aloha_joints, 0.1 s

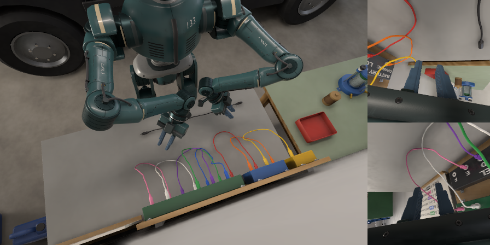R joints 99 11 -120 116 -114 102 -23, 405 -122 977, 46 -54 -71, 76 66 0, 25. L joints 86 28 -127 132 -130 109 -13, 333 224 921, 42 58 -70, -81 58 0, 25. Torso joints 459. Base. Camera 639 -160 1760, -36 17 -92, 31 95 5
[1.507, 0.484, -2.208, 2.299, -2.277, 1.902, -0.229, 0.23, 1.722, 0.187, -2.090, 2.031, -1.982, 1.786, -0.409, 0.23, 0.459, 0.000, 0.000, 0.000]

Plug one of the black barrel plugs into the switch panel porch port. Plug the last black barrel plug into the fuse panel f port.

[1.485, 0.512, -2.232, 2.300, -2.209, 1.913, -0.099, 0.23, 1.705, 0.135, -2.137, 2.022, -1.856, 1.792, -0.196, 0.23, 0.458, 0.000, 0.000, 0.000]
